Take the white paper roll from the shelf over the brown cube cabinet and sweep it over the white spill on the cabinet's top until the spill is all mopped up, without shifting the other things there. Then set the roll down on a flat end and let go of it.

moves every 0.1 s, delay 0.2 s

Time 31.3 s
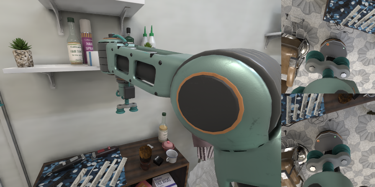C515 R489545354500600499594500533040e524508286 L399529326501600500594499533040e418507250

hold
R499498500501500501500
R498495501503499502500
R498491503506498504500
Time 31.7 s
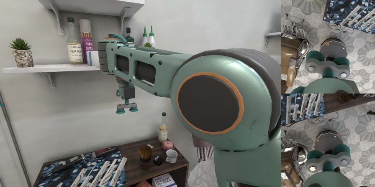C515 R489545354499600500594501533040e524508286 L399529326501600500594499533040e418507250

R497487505508497505500
R496484506510497507500
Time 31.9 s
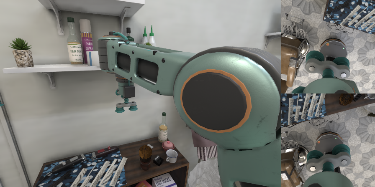C515 R488543355497600504594502535040e526507286 L399529326501600500594499533040e418507250

R494481507512496508500
R493478507514495509500
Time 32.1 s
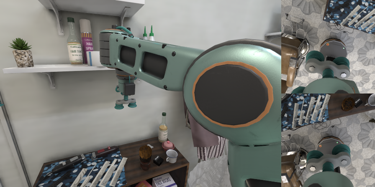C515 R487540356492599512593504537040e530505286 L399529326501600500594499533040e418507251

R493477507514495510500
R494478507514496510500
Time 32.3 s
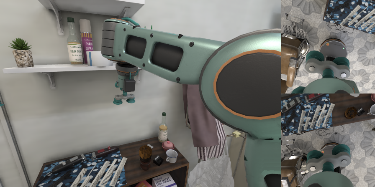C515 R486535358485596521591505541040e535504286 L399529326501600500594499533040e418507250

R494478508514496509500
R493478508514495509500
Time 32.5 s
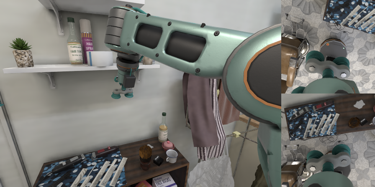C515 R484530360477592531589507545040e541503287 L399529326501600500594499533040e418507251

R492478508514495510500
R493478507514495510500
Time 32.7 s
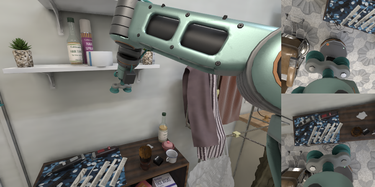C515 R483525362470587540587508549040e546502287 L399529326501600500594499533040e417507251

R494478507514495509500
R494478508514496509500
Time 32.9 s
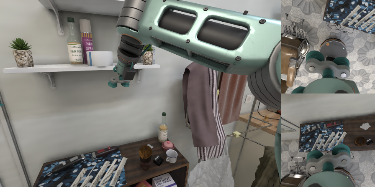C515 R481520363462579547584509553040e552502288 L399529326501600500594499533040e418507251

R493479508514496510500
R492478507514495510500
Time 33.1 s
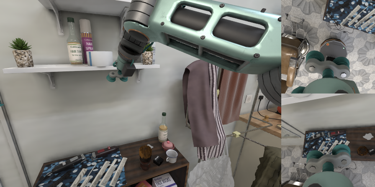C515 R480515365456571554582508557040e555502288 L399529326501600500594499533040e417507251

R493478507514495509500
R494478508514495509500
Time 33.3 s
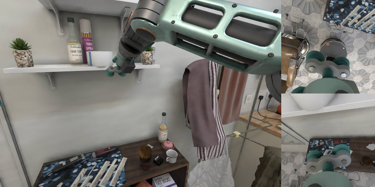C515 R478510367449562560579508560040e560503289 L399529326501600500594499533040e418507251

R493479507514495510500
R493479508514495510500
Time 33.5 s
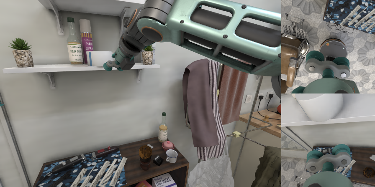C515 R476505368443551564577506564040e563503290 L399529326501600500594499533040e418507251

R494479508514495509500
R494480507512496508500
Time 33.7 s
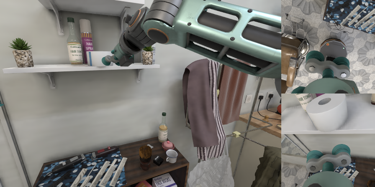C515 R475501370437540567574505567040e566504292 L399529326501600500594499533040e418507251

R495483505511496507500
R496487504509497506500
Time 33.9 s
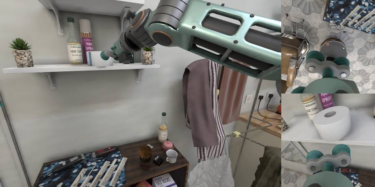C515 R474496372433529568572503570040e567505293 L399529326501600500594499533040e417507250

R497491503506498505500
R498494502504499503500
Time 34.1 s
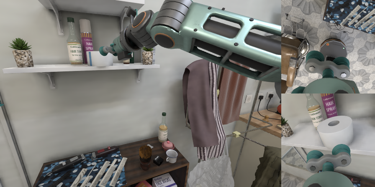C515 R473493373430521568570501572040e569506295 L399529326501600500594499533040e418507251

hold
R500500500
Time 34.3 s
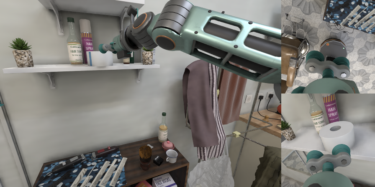C515 R472492373429518568569500572040e569507295 L399529326501600500594499533040e417507250

hold
R500500500500500500460
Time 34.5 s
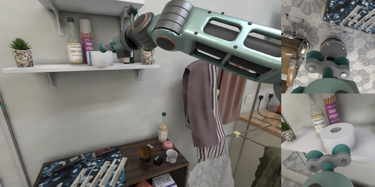C515 R472492373429517568569500572040e569507295 L399529326501600500594499533040e418507251

R499502501500499501500
R497504504501499502500
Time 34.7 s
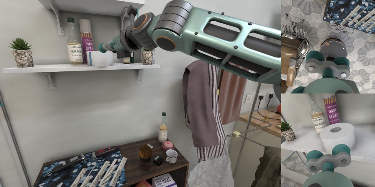C515 R472492373429517568569500572040e569507295 L399529326501600500594499533040e418507251

R495507507503499503500e502507512
R492511510504498504500
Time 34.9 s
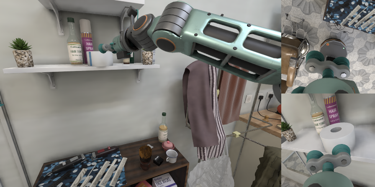C515 R471492374428516568569500573000e570507297 L399529326501600500594499533040e417507251

R491513512504498505500
R491512512504498505500
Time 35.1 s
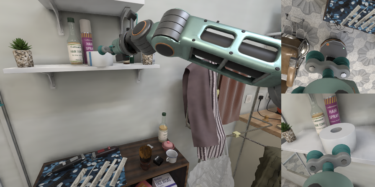C515 R470495376427512567568500574000e570510300 L399529326501600500594499533040e418507251

R491512511504497505500
R491512511504497504500
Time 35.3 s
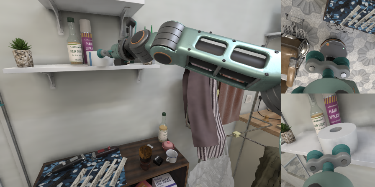C515 R468497379426507566567500575000e570512303 L399529326501600500594499533040e417507250

R492509510503499503500
R492504508502499502500
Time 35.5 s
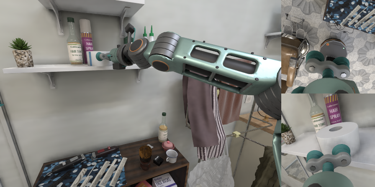C515 R466500381424503565565500576000e570514307 L399529326501600500594499533040e418507251

R493501506
R493499505
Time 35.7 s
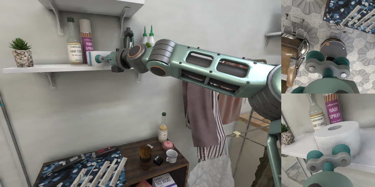C515 R464501383424500565565500576000e568515308 L399529326501600500594499533040e417507250

R494499504
R496500503
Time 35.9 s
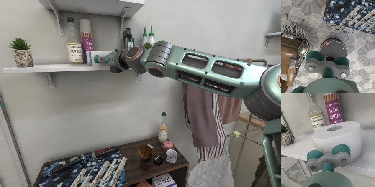C515 R463501385424500565565500576000e566515309 L399529326501600500594499533040e417507250

R497500501
hold
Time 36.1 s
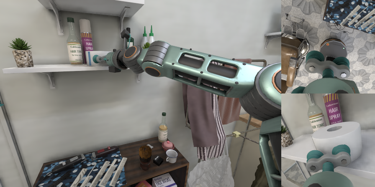C515 R462501386425500566566500575000e565515309 L399529326501600500594499533040e418507251

hold
hold
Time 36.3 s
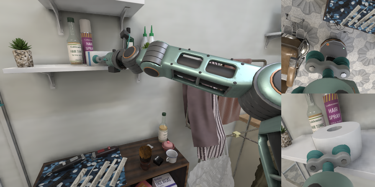C515 R461501386425500566566500575000e565515309 L399529326501600500594499533040e417507250

R500500500
R500499499
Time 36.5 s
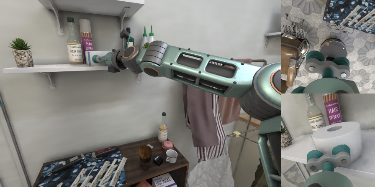C515 R461501386425500566566500575000e564515309 L399529326501600500594499533040e417507251

R502494494
R505490487
